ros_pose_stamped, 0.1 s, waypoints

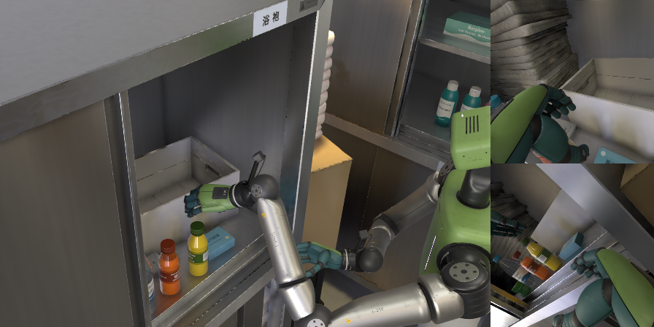R 456 106 1065, 58 81 -3, 81 -58 0, 77, tips 15 1 124, 21 93 125, 4 93 125, -13 93 122, -28 95 107. L 707 144 1237, 35 -33 -87, -92 -28 -27, 58, tips 15 -10 124, 21 -83 126, 4 -84 126, -13 -84 121, -27 -86 110. Camera 312 1168 2151, 22 -79 -58, -95 -30 3
right_pose: {position: {x: 0.4562, y: 0.1063, z: 1.0649}, orientation: {x: -0.639, y: -0.328, z: -0.619, w: 0.316}}
right_gripper: {position: 0.0773}
right_thumb: {thumb_x: 0.0148, thumb_y: 0.0005, thumb_z: 0.1242}
right_index: {index_x: 0.0207, index_y: 0.0929, index_z: 0.1254}
right_middle: {middle_x: 0.0045, middle_y: 0.0928, middle_z: 0.1255}
right_ring: {ring_x: -0.0129, ring_y: 0.0933, ring_z: 0.1218}
right_little: {little_x: -0.0276, little_y: 0.0946, little_z: 0.1072}
left_pose: {position: {x: 0.7074, y: 0.1440, z: 1.2365}, orientation: {x: 0.761, y: -0.599, z: 0.250, w: 0.022}}
left_gripper: {position: 0.0584}
left_thumb: {thumb_x: 0.0149, thumb_y: -0.0101, thumb_z: 0.1242}
left_index: {index_x: 0.0208, index_y: -0.0832, index_z: 0.1256}
left_middle: {middle_x: 0.0040, middle_y: -0.0838, middle_z: 0.1256}
left_ring: {ring_x: -0.0129, ring_y: -0.0844, ring_z: 0.1212}
left_little: {little_x: -0.0272, little_y: -0.0856, little_z: 0.1095}

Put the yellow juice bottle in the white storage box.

right_pose: {position: {x: 0.4559, y: 0.1069, z: 1.0651}, orientation: {x: -0.639, y: -0.328, z: -0.619, w: 0.316}}
right_thumb: {thumb_x: 0.0155, thumb_y: 0.0001, thumb_z: 0.1242}
right_index: {index_x: 0.0208, index_y: 0.0927, index_z: 0.1253}
right_middle: {middle_x: 0.0045, middle_y: 0.0930, middle_z: 0.1255}
right_ring: {ring_x: -0.0129, ring_y: 0.0935, ring_z: 0.1218}
right_little: {little_x: -0.0282, little_y: 0.0949, little_z: 0.1076}
left_pose: {position: {x: 0.7039, y: 0.1808, z: 1.2371}, orientation: {x: 0.814, y: -0.525, z: 0.247, w: 0.034}}
left_gripper: {position: 0.0574}
left_thumb: {thumb_x: 0.0149, thumb_y: -0.0104, thumb_z: 0.1242}
left_index: {index_x: 0.0212, index_y: -0.0830, index_z: 0.1256}
left_middle: {middle_x: 0.0040, middle_y: -0.0839, middle_z: 0.1257}
left_ring: {ring_x: -0.0129, ring_y: -0.0841, ring_z: 0.1212}
left_little: {little_x: -0.0270, little_y: -0.0863, little_z: 0.1095}
